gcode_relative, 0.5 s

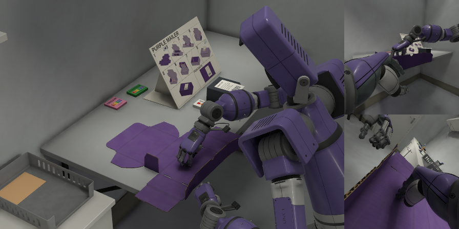R 481 12 15, 16 10 -98, 9 99 11, 0, tips 10 43 120, 22 41 122, 3 52 125, -13 51 122. L 306 124 24, 6 -73 -69, -84 34 -43, 34, tips 15 -22 124, 21 -72 125, 4 -72 125, -13 -73 122. Base. Camera -322 1396 1273, 45 -71 -54, -85 -53 0

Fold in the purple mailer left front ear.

T2 G91 G1 X-3.5 Y20.2 Z9.2 A-6.2 B17.0 C7.9 S50.4
T2 M100 (thumb) 0.8 3.3 0.3
T2 M100 (index) 0.1 -3.0 0.1
T2 M100 (middle) -0.1 -3.0 0.1
T2 M100 (ring) -0.1 -2.4 0.1
